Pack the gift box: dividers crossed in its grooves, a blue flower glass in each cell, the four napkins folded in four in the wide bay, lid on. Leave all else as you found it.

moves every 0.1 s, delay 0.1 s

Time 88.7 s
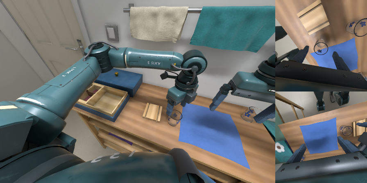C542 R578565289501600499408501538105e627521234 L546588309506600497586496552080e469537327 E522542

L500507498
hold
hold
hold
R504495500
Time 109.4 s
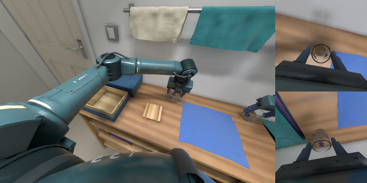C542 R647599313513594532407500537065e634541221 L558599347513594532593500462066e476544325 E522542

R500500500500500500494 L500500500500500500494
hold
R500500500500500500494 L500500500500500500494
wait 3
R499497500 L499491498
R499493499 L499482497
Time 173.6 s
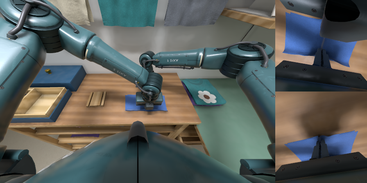C548 R513608331500598479600500502003e577537307 L514609313500598521600500502003e450516305 E500548

hold
R501504500500500500495 L499503500499500500495
hold
hold
R501503500
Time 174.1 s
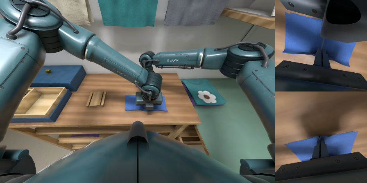C548 R513608331500598480600500502001e578537307 L514609313500598521600500502002e450516306 E500548

hold
R501504500
hold
hold
L500504500
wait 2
R501504500499500499510 L499504500500500500510
R501504500499500499505 L499504500500500500506
R501503500500500500505 L500503500500500500508
hold
R500503500500500500505 L499503500499500500505
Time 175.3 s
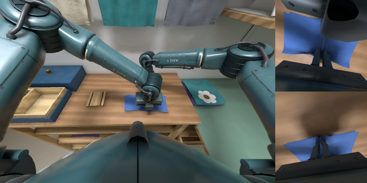C548 R514608331500598480600500502009e577537307 L514609312500598521600499502010e450516305 E500548

L499502500
hold
hold
R500503500499500500505 L499503500500500501505
hold
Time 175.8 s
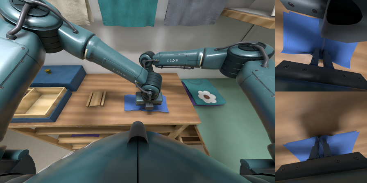C548 R513608331501598480600500502017e577537307 L514609312500598521600499502018e449516305 E500548

hold
L499502500
R500503500500500500505 L499502500500500500505
hold
hold
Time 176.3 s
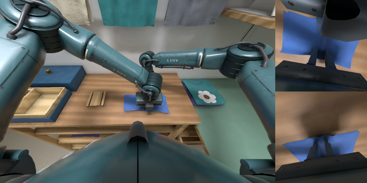C548 R513608331500598479600500502023e577538307 L514609312500598521600500501024e450516305 E500548

hold
R500502500500500500505 L499503500500500500505
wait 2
R501503500 L499502500
R501503500500500500505 L499502500499500500505
hold
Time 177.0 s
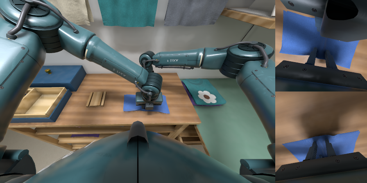C548 R513608331500598479600500502027e577537307 L514609312500598521600500501028e450516305 E500548

hold
hold
R500502500499500500505 L499503501500500500505
hold
R500503500 L499502500
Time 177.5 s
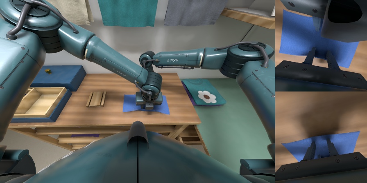C548 R513608331500598479600500502036e577537307 L514609312500598521600499501038e449516306 E500548

hold
R500503500500500500506 L499503500500500500505
hold
L499502500
R500502500
R500502500500500499505 L499503500500500500505
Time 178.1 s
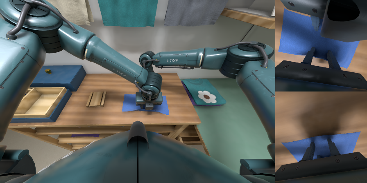C548 R513608331500598479600500502042e577538307 L514609312500598521600499501042e449516305 E500548

hold
R501503500 L499502500
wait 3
R501502500
L499503500
hold
hold
R500500500 L499500499
R500497500 L500497498
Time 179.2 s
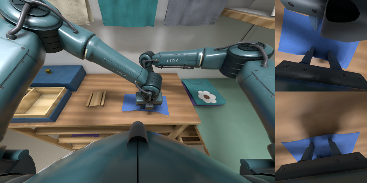C548 R513608331501598479600500502047e577537307 L514609312500598521600499501047e449516305 E500548

R501494500 L500497495
R501492501 L500498492
R502492502 L500499491
R502492502 L501500490
R502491502 L501500488
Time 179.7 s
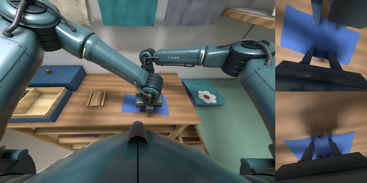C548 R514605331501598479600499502047e578536307 L514608309500598521600499501047e449515305 E500548

R503491502 L500500488
R505493502 L500500488
R507496502 L501499489
R509497501 L503496492
R510498501 L506493496
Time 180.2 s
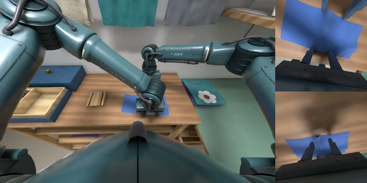C548 R517601332501598479600499502047e579534306 L514607303500598521600499501047e451514304 E500548

R510498501 L508491498
R510499501 L509490500
R511499501 L509491502
R511499501 L510493503
R511498501 L511495504
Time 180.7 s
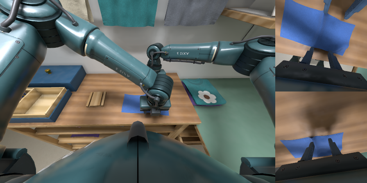C548 R522600332501598479600499502047e584533305 L519603302500598521600499501047e453512304 E500548

R510498501 L512496504
R510499500 L512497504
R510499500 L511497504
R510499501 L510497504
R509499501 L510497504
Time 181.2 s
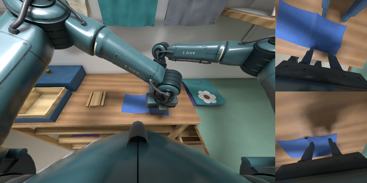C548 R528600333501598479600499502047e588533303 L525600304500598521600500501047e458513303 E500548

R508499501 L510498503
R507499500 L509498503
R507499500 L508497503
R506499501 L507498502
R504500501 L504499501
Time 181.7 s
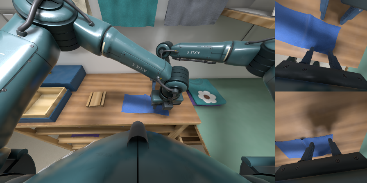C548 R532599333501598479600499502047e592533302 L530599306500598521600499502047e461514303 E500548

hold
hold
hold
hold
R503502497500501501497 L504502500500501501497
R506503494500502502493 L508504500500502502493
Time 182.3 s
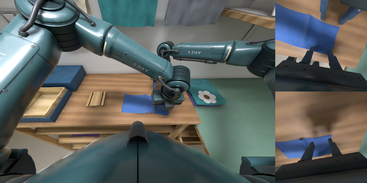C548 R533599333501598479600499502047e592533302 L530599306500598521600500501047e462514303 E500548

R510505492500503502500 L512506500500502502500
R510506491500504502496 L513506500500503502496
R511506491500504503500 L513506500500503502500
R511506491500503503500 L513507500500503503500
R509508492500503502500 L511508500500503502500
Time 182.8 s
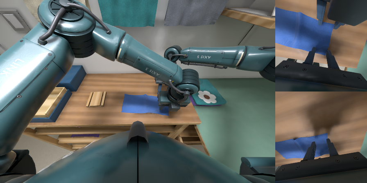C548 R538602329495598480600504496036e600534298 L537602306497598521600504496036e469517302 E500548

R507509494500502501500 L507510500500502501500
R504510497 L503511500
R501510499500500500497 L501510500500500500497
R500507500 L500506500
hold
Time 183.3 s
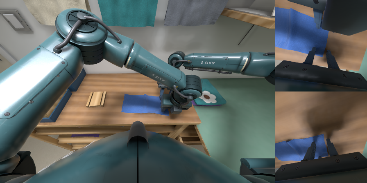C548 R540607326493598480600505494033e604537295 L539607306496598521600506494036e473521301 E500548

R500500500
hold
hold
L500500500
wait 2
R500501500 L500501500
R500502500 L500502500
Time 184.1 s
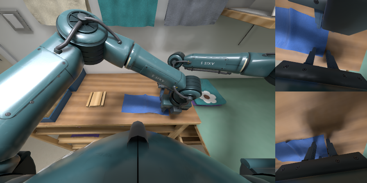C548 R540607326493598480600505494033e604537295 L539607306496598521600505494033e473522301 E500548

R500503499 L500503501
R500504499 L500503501
R500504499
R500504499 L500502500
R500504499 L500503501
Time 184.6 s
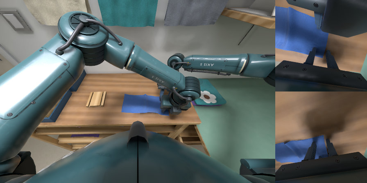C548 R540608326493598480600505494033e604538295 L539608307496598521600505494033e474522301 E500548

R500505499 L500504501
hold
R500504499
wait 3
R500503499
hold
hold
L500502501500500500500
R500504499499500499500 L500502501500500499500
L500503501500500498500
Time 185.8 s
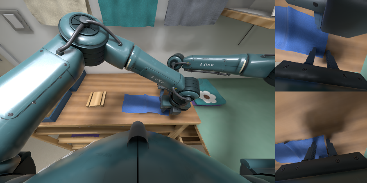C548 R540609326494598480600505494033e604538296 L539609307497598521600505494033e474523302 E500548

R500503499499500499500
hold
R500504499
hold
L500502501
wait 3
R500503499499500500500 L500503501500500501500
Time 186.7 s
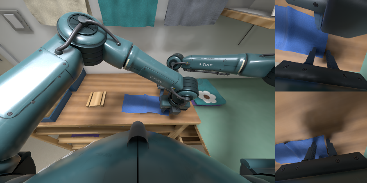C548 R540609326495598480600504494033e603538296 L539609307498598521600503494033e473523302 E500548

R499504499499500501497 L499503501500500501496
L498503500500500501500
R498504500500500500496 L497503500500500501494
R497504500
R497503499500500501495 L498503500500501501496
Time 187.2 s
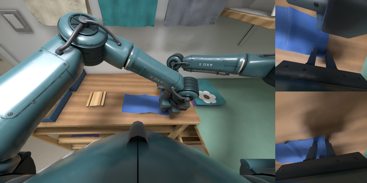C548 R540609326494598480600504493026e603538296 L539609307497598521600505494027e473523302 E500548

R497503499 L497503500
R498504499499500501496 L497503500500500501496
R498504500
R498504500500500501496 L497503500500500501497
R497503500 L497503500
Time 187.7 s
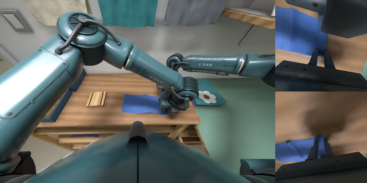C548 R539609326492598480600506493016e603538296 L538609307496598521600506494017e473522302 E500548

R498504500500500501496 L497503500500500502496
R498504500 L497503500
R498503500500500502497 L497503499500500502497
L497503500499500502500
R498504500500500502496 L497503499499500502497
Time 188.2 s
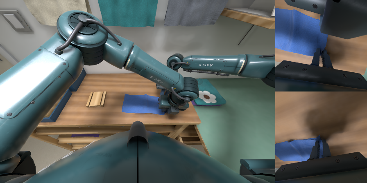C548 R538609326490598480599509493011e603538296 L537609307493597522599508494011e473522302 E500548

R497504500 L497504499
R498503500499500500497 L497504500500500501497
R498503500 L497503500
R498504501500500500500 L497503499
hold
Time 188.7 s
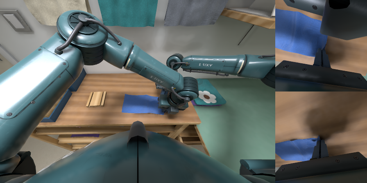C548 R537608326489597480599510493002e603539296 L536609308492597522599510494002e473522302 E500548

L499504499
R499503501500500500490
hold
R500504501
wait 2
R500500501 L499500498
R499496501 L498496498
R498492501 L498492499
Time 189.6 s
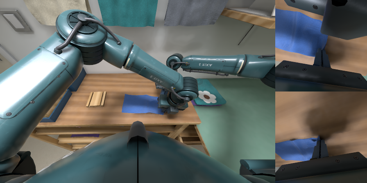C548 R536608326489597479599510493001e603539296 L536608307491597522599510494002e473522302 E500548

R497489501501499499500 L497490499499500499500
R495489501 L496489500
R493489501500498498500 L494489500500499498500
R492489501500498498500 L493489500500498498500
R492488501500498498500 L493488500500498498500
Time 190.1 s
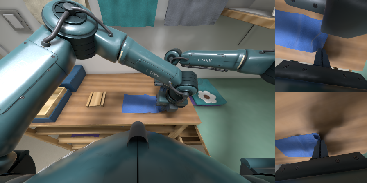C548 R534603326491598480600508495001e601536297 L533603307493597521600508495002e469518302 E500548

R492488501500498498500 L493488500500499498500
R492488501500498498500 L493488500499499498500
R492489501500498498500 L492488501499498498500
R492489501500499498500 L492488501
R492489501500499498500 L493488500500498498500
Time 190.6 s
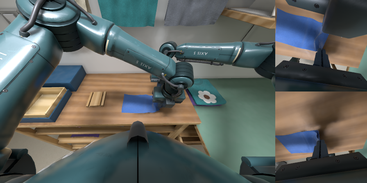C548 R530596327496598479600504499001e596533299 L529596307496598521600504498002e462514303 E500548

R493489501500498498500 L494489500
R494489501 L494490500500499498500
R494491501500499499500 L494491500500499498500
R494492500500499498500 L495491500
R495493500 L496493500499499499500
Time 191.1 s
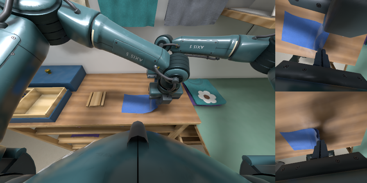C548 R526591327499598479600501501001e592530301 L526591308499598521600501501002e456511302 E500548

R497496501 L497496500
R499499501500499500500
R500500500
hold
hold
hold
